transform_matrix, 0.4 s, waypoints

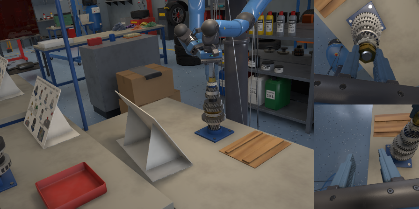R 488 -76 335, 29 71 -64, 92 -38 0, 45. L 670 -32 295, 0 0 -100, 21 -98 0, 30. Base. Camera 1940 200 695, -86 -35 -37, -34 94 -11
right matrix: 0.247 0.923 0.294 0.488 0.593 -0.384 0.708 -0.076 0.766 -0.001 -0.642 0.335; gripper: 0.045
left matrix: 0.978 0.211 0.000 0.670 0.211 -0.978 -0.002 -0.032 0.000 0.002 -1.000 0.295; gripper: 0.030
base: 0.000 0.000 0.000

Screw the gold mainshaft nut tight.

right matrix: 0.247 0.923 0.296 0.488 0.593 -0.385 0.707 -0.076 0.767 0.001 -0.642 0.335
left matrix: 0.965 0.262 -0.001 0.670 0.262 -0.965 -0.001 -0.032 -0.001 0.000 -1.000 0.294; gripper: 0.043
